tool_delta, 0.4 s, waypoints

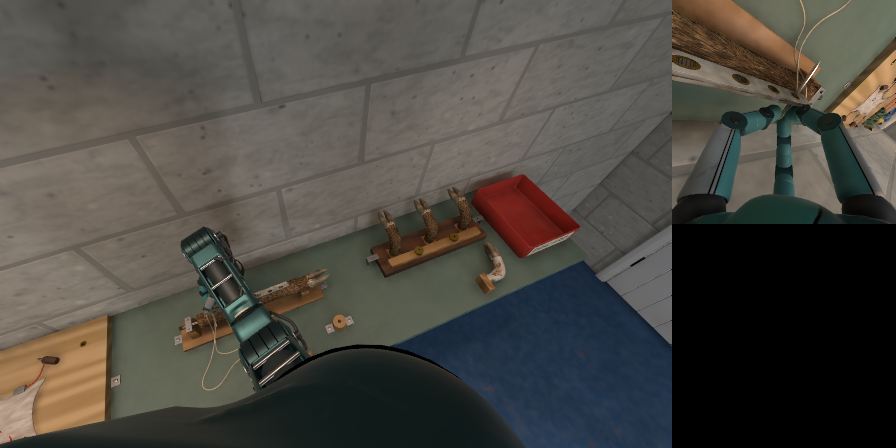R -329 761 308, -49 85 -20, -77 -53 -36, 4, tips 0 -12 153, 8 5 152, -7 4 153. Base. Head 17 54. Camera 860, 0 81 59, 100 0 0

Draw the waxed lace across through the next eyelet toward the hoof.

R487500500500500500496t500506497i500500500m503498498 B500500500
